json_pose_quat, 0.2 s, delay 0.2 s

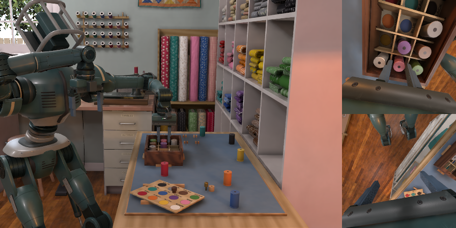R 350 -39 267, 0 0 -100, 0 100 0, 110. L 364 377 68, -1 1 -100, -74 -67 0, 36. Base. Camera 1464 -849 560, -64 74 -22, 75 66 1
{"right": {"position": [0.350, -0.039, 0.267], "rotation": [0.000, 0.000, 1.000, 0.000], "gripper": 0.110}, "left": {"position": [0.364, 0.377, 0.068], "rotation": [0.001, -0.914, 0.405, 0.004], "gripper": 0.036}, "base": [0.000, 0.000, 0.000]}

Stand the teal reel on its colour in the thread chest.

{"right": {"position": [0.351, -0.039, 0.267]}, "left": {"position": [0.363, 0.394, 0.118]}}
